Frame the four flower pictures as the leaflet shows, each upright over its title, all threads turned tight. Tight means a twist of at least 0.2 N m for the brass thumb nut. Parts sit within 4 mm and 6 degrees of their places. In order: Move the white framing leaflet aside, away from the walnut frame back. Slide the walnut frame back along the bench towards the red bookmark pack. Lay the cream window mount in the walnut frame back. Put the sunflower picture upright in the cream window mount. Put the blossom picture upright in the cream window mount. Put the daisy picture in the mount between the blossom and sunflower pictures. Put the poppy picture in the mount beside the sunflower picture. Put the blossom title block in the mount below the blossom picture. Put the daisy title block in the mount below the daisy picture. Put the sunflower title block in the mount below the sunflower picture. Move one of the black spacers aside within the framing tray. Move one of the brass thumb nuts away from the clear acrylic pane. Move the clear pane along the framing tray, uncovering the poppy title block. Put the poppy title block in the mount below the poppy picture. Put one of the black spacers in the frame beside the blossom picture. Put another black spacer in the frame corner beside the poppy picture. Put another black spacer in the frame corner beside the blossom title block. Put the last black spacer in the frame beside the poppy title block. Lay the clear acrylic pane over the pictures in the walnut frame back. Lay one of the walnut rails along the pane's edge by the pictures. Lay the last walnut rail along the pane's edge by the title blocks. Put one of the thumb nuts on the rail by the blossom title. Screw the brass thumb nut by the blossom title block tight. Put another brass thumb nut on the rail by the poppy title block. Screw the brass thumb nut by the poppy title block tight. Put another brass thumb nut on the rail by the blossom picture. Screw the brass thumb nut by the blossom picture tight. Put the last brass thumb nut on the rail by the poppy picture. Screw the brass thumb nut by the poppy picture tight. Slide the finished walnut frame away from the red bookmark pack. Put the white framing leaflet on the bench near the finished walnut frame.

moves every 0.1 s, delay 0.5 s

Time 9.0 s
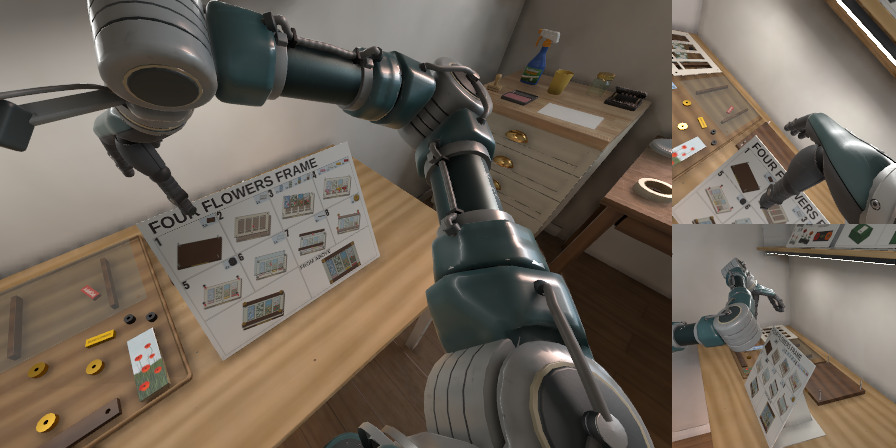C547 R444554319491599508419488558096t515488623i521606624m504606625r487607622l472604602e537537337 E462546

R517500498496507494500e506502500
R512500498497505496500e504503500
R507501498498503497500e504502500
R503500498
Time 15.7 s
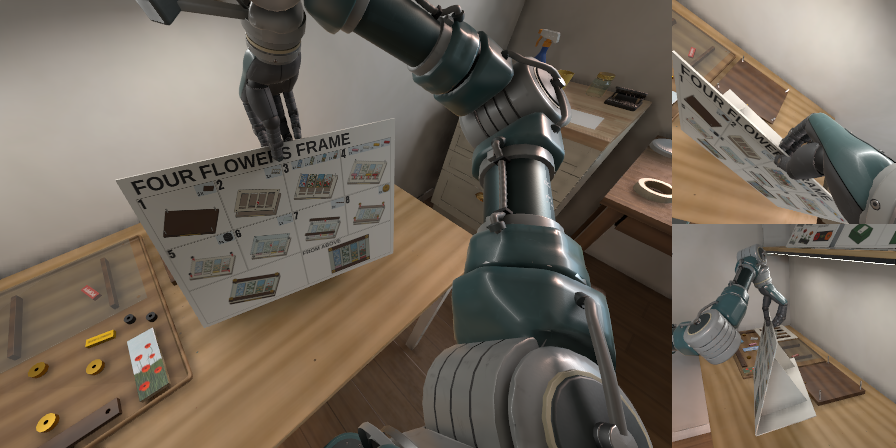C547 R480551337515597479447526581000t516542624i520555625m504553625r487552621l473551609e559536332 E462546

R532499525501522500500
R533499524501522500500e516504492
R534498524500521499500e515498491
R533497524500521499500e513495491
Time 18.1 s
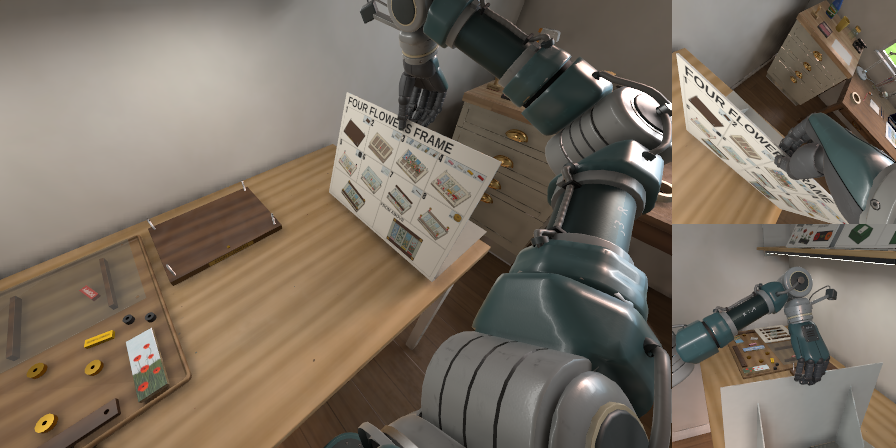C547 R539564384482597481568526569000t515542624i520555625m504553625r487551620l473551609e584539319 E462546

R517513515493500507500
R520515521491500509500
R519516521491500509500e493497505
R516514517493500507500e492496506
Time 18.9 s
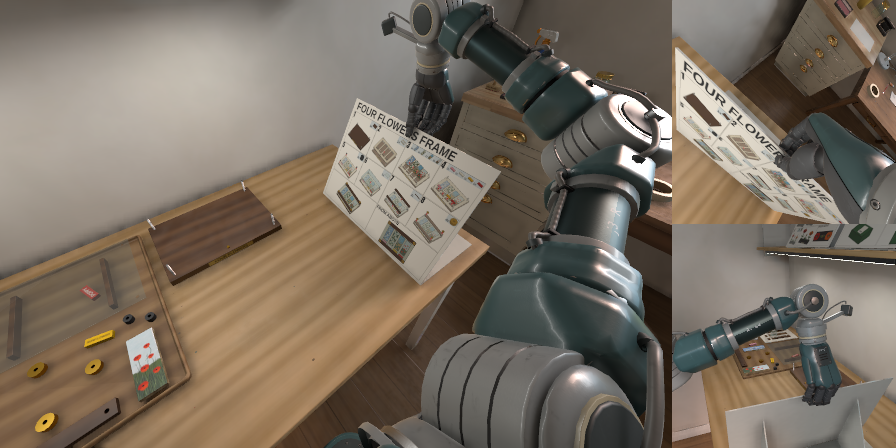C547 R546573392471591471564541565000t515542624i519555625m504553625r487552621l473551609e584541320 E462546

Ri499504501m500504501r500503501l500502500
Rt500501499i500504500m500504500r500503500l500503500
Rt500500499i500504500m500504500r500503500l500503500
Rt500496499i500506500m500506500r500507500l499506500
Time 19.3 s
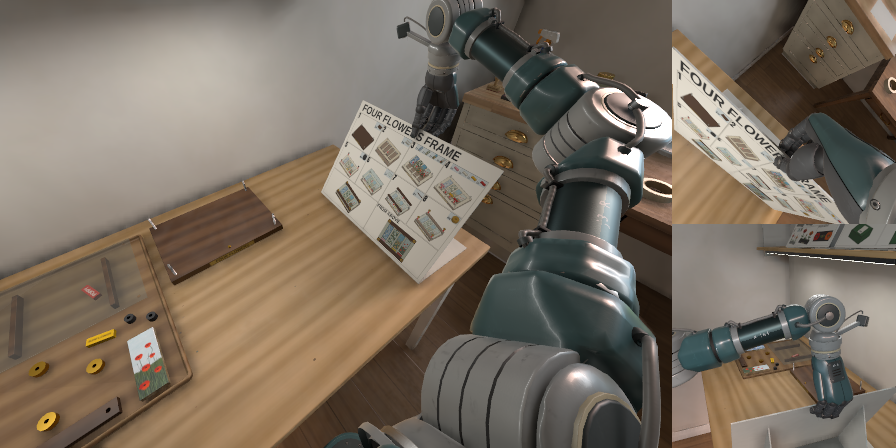C547 R551575397464587465561550562000t515539624i520553624m504551624r487551620l473551609e582540322 E462546

Rt500494499i501505500m500506500r500508501l500510500
Rt500495499
Rt500497500m500502500l500506501
R500497499t500497500i501503500m500503500r500504500l500505501
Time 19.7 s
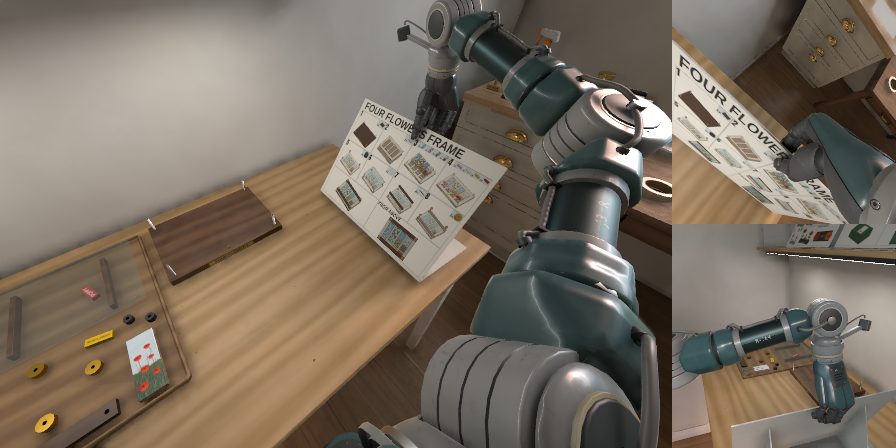C547 R551577397465587465561550561004t515537625i520557625m504555625r487554621l473554609e581540321 E462546

R503489502t500492500i500508500m500509500r500509500l500509500
R506480506t500491500i500509500m500510500r500510500l500509500
R510472509
R511470509l500503500
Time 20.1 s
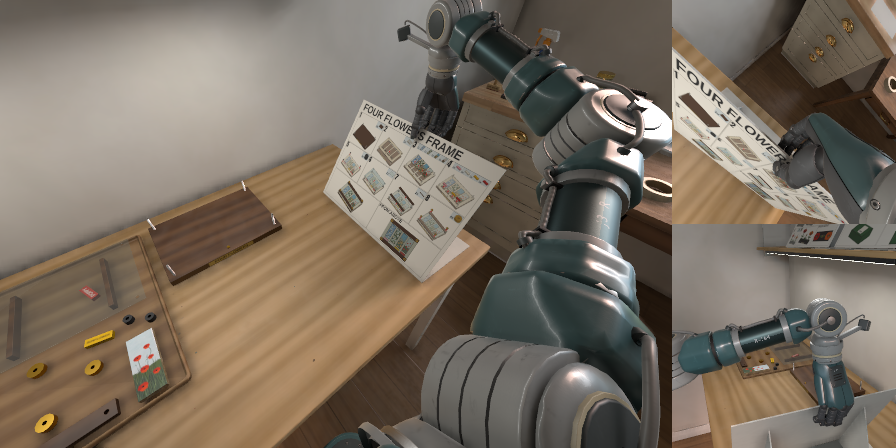C547 R551577397465587465561550561015t515531624i520562625m504562625r487562621l473563609e581541321 E462546

R507480505
R502492501i500501500
hold
hold
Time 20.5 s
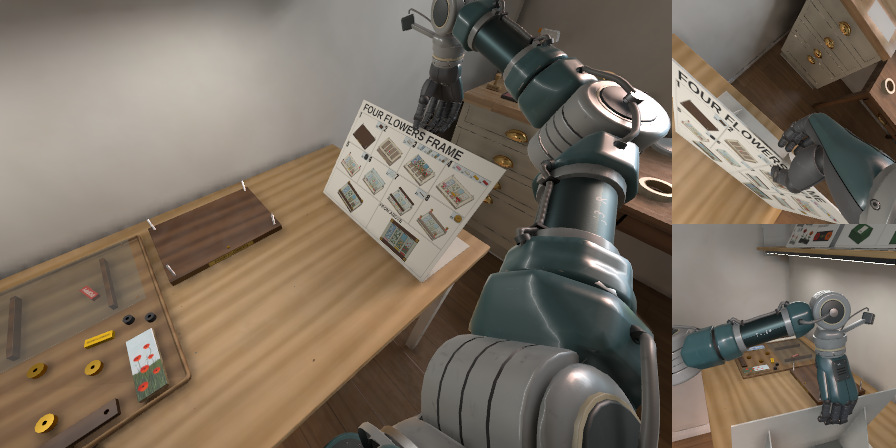C547 R553571399465587465561550561032t515523624i521570625m504571625r487571622l473573609e579539322 E462546

R486496495501494499500
R470493492502487498500t500496500i500504500m500504500r500504500l500504500
R456497491504481497500t500490500i500509500m500509500r500509500l500507500e496496501
R450505491505479497500t500486500i500514500m500514500r500514500l500514500
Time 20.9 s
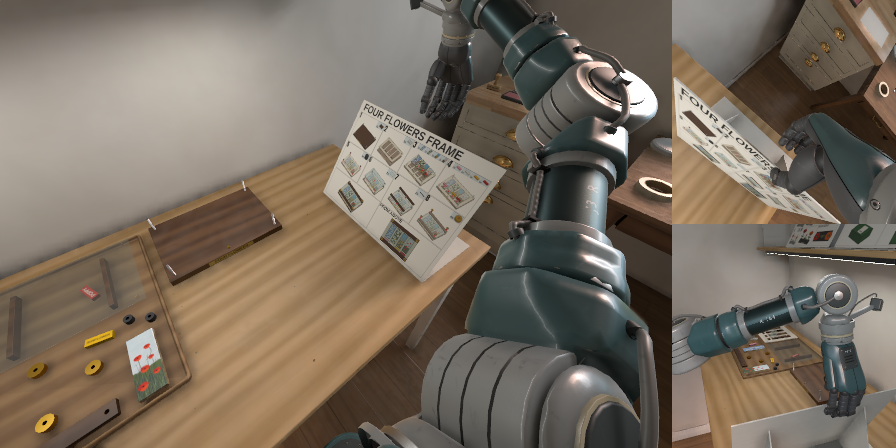C547 R556564402465587465561550561036t515521624i521572625m504572625r487573622l473575609e574534325 E462546

R450514493505479497500t500483500i500516500m500516500r500516500l500512499
R454522497504480498500t500483500i500515500m500517500r500517500l501511497
R458527500504482499500t501485500i500516499m500517500r500514500l501509496
R462528501504484499500t501487499i500513499m500514500r500512500l499514493
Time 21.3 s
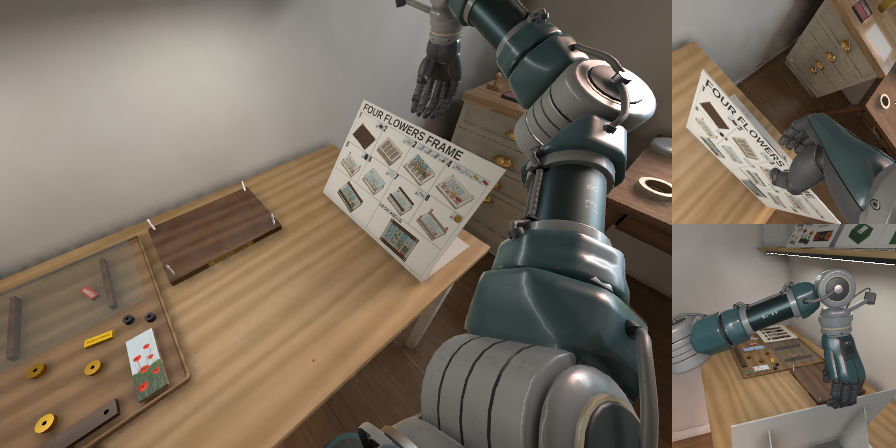C547 R550563400469588463556548567038t515521624i521574625m504573625r487574622l473576609e573534325 E462546

R465529502504485500500m500508500
R467529503504486500500t500496499r500505500l499506497
R469530504504486500500l499505498e486505507
R469530505504486500500
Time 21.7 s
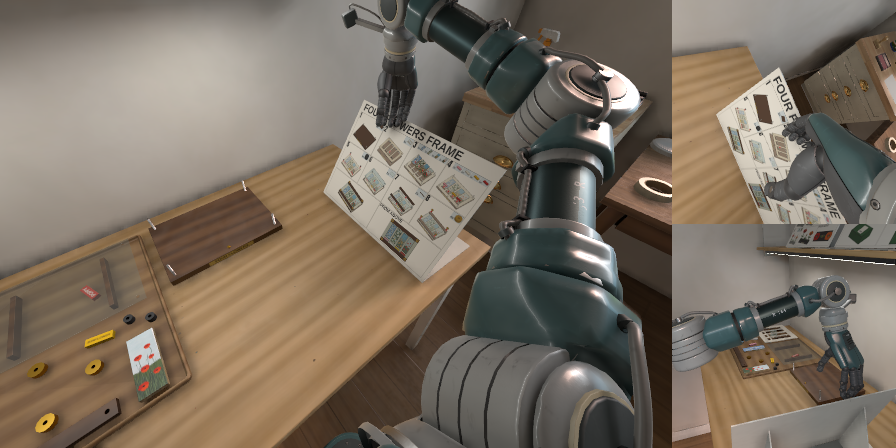C547 R528570399487592462531540586082t515498624i521595625m504596625r487596622l473592608e571534326 E462546

R470530507503487501500
R470531508503488501500
R470530509504487501500
R470529510504487501500
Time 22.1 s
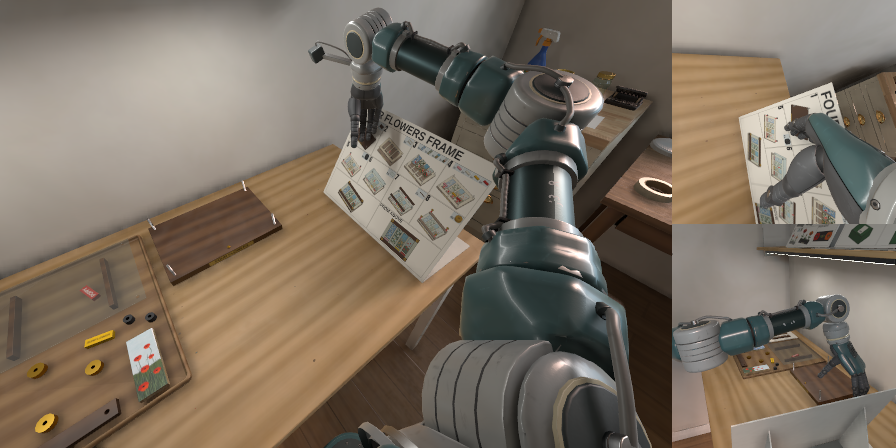C547 R513583401496594465512535593096t515488623i521606624m504606626r487607622l473602604e566537330 E462546

R472526511504488501500
R474523511504489501500
R478518510503490501500e476510505
R483514508503492500500e478506504
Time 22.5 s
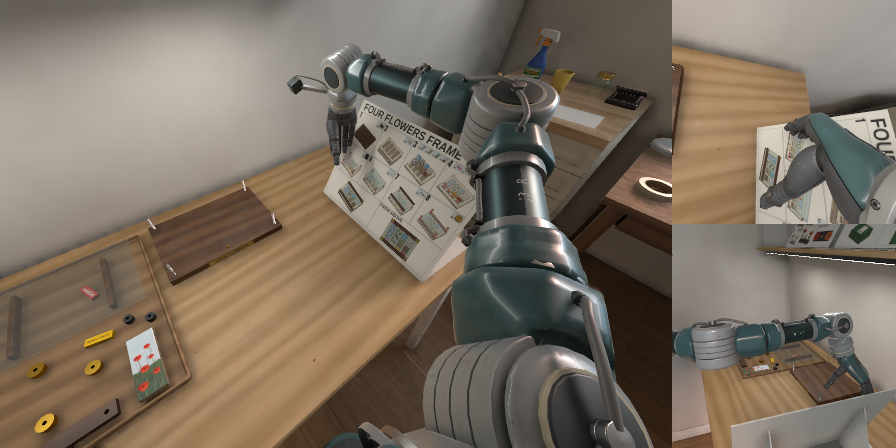C547 R500597405502595469493531595096t515488623i521606624m504606626r487607622l472603603e558540333 E462546

R490507504502496500500e485505503
hold
hold
hold
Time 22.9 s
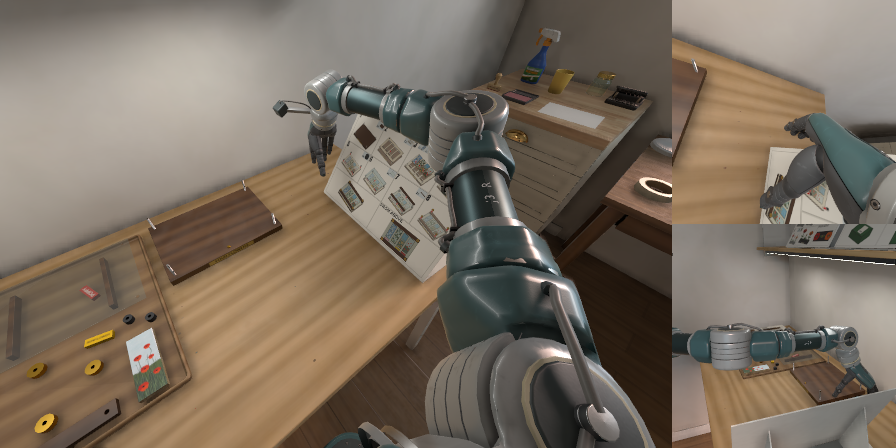C547 R490607409506596474477526594096t515488623i521606624m504606626r487607622l472603603e548546336 E462546

hold
hold
B500501501
B501503509
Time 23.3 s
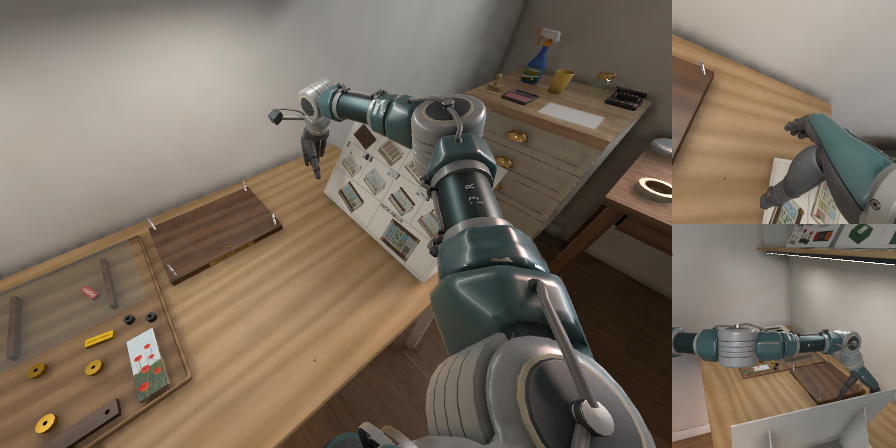C547 R486611412508597477470525592096t515488623i521606624m504606626r487607622l472603603e543547337 E462546

B504506524
B506510542
B508514556
B509516565
B510517568
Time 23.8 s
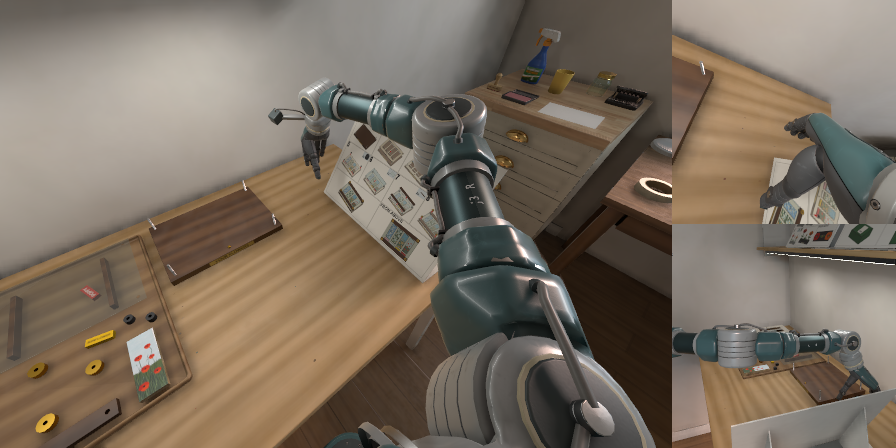C547 R485611412508597477470524592096t515488623i521606624m504606626r487607622l472603603e543547337 E462546

B509516566
B508514559
B506512548
B505508533
